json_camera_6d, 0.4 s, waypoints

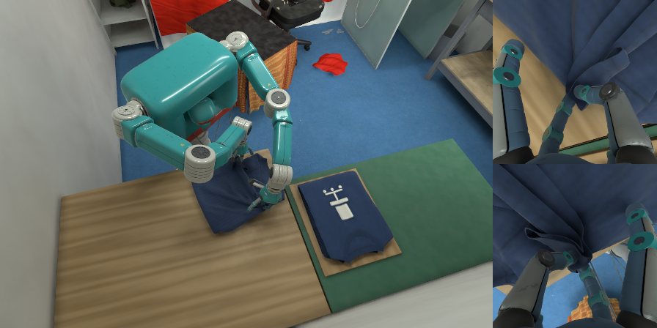R -42 -25 1260, -11 56 82, -45 -76 46, 0, tips 0 -4 121, 75 0 122, 0 7 125, -76 0 122. L 74 171 1143, -22 63 75, -43 -75 50, 0, tips 0 8 120, 75 0 122, 0 -4 124, -75 0 122. Base. Camera 1132, 0 -50 -86
{"right": {"position": [-0.042, -0.025, 1.260], "rotation": [-0.886, 0.323, -0.333, -0.452, -0.763, 0.462], "gripper": 0.000, "thumb": [0.000, -0.004, 0.121], "index": [0.075, 0.000, 0.122], "middle": [0.000, 0.007, 0.125], "ring": [-0.076, 0.000, 0.122]}, "left": {"position": [0.074, 0.171, 1.143], "rotation": [-0.873, 0.211, -0.440, -0.434, -0.749, 0.500], "gripper": 0.000, "thumb": [0.000, 0.008, 0.120], "index": [0.075, 0.000, 0.122], "middle": [0.000, -0.004, 0.124], "ring": [-0.075, 0.000, 0.122]}, "base": [0.000, 0.000, 0.000]}

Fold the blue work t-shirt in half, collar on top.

{"right": {"position": [-0.024, -0.032, 1.264], "rotation": [-0.884, 0.310, -0.349, -0.451, -0.763, 0.463], "gripper": 0.000, "thumb": [0.000, 0.023, 0.097], "index": [0.075, 0.000, 0.122], "middle": [0.000, -0.035, 0.076], "ring": [-0.076, 0.000, 0.122]}, "left": {"position": [0.092, 0.163, 1.148], "rotation": [-0.874, 0.219, -0.434, -0.434, -0.754, 0.492], "gripper": 0.000, "thumb": [0.000, -0.017, 0.099], "index": [0.075, 0.000, 0.122], "middle": [0.000, 0.036, 0.076], "ring": [-0.076, 0.000, 0.122]}, "base": [0.000, 0.000, 0.000]}
